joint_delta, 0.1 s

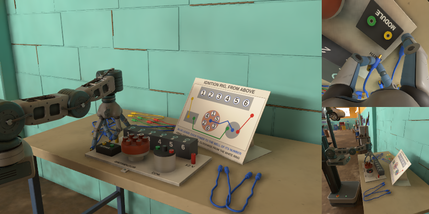R joints 93 -107 86 2 -67 91 -17, 531 25 39, 3 0 -100, -15 99 -1, 9, tips 0 -13 156, 98 0 155, 0 15 157, -110 0 150. Torso joints 572. Base. Camera -135 -1112 529, 62 74 -27, 76 -65 -2

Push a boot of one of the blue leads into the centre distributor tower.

R480520501500473500528491t500516491i500500500m500471481r500500500 T497
